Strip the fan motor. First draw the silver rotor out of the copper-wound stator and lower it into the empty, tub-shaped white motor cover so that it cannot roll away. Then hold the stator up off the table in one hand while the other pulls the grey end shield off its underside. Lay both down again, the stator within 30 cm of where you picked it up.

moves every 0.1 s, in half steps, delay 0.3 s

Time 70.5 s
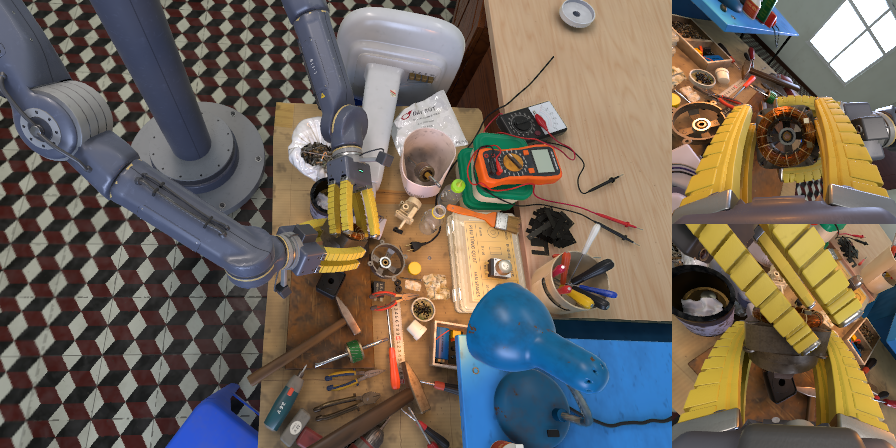C568 R521707319573559533560467427076e409640342 L526697320511517402434427480076e488649448

L504500500
hold
R498498500
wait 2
L504502500500500498510
L504502500500500498508
hold
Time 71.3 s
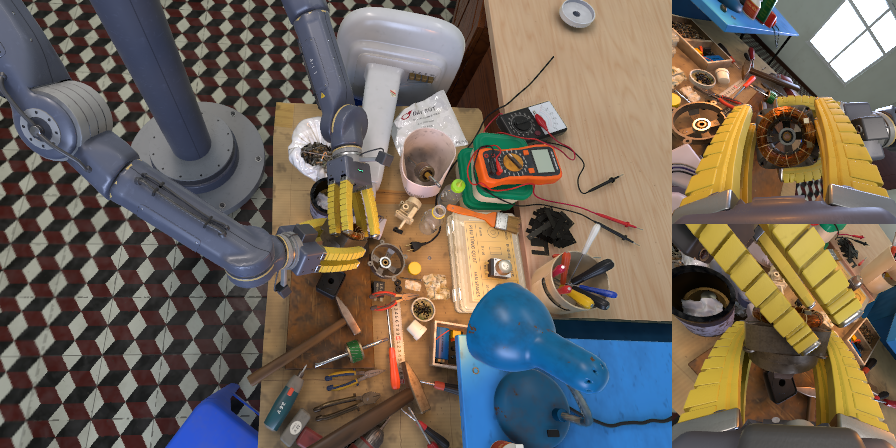C568 R521707319573559533560467427076e409640342 L526697320511517402434427481075e488649448

hold
hold
hold
hold
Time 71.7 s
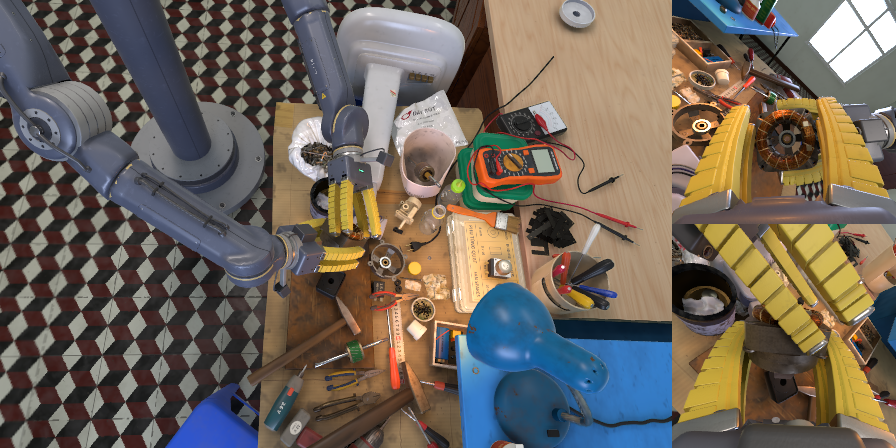C568 R520708319573560533560467427076e409641342 L527697319510516402434428481086e488649448

hold
L498502500500498500500
L496502500496496500500
L494504498492492499500
L490506499490490497500
